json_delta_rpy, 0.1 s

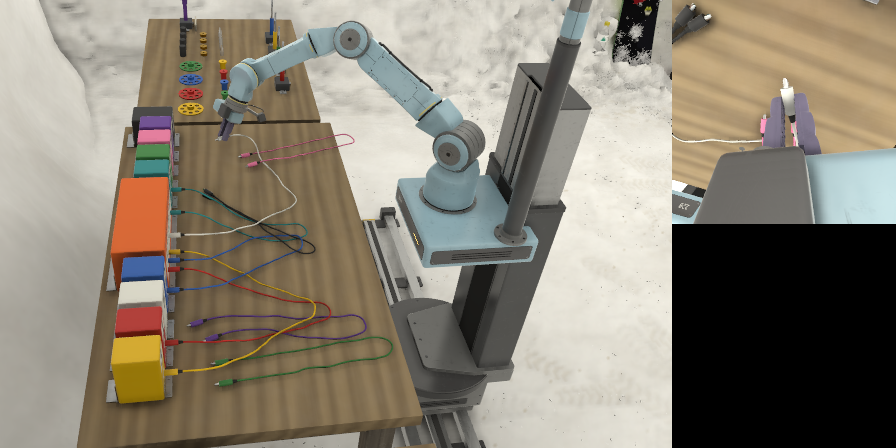R 684 -271 97, 37 20 -90, 48 -88 0, 11. Base. Camera 721 1466 1138, -18 -77 -62, -98 17 7

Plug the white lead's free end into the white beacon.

{"arm": {"position": {"x": 0.3, "y": -0.2, "z": 1.5}, "grip": 0.00}}
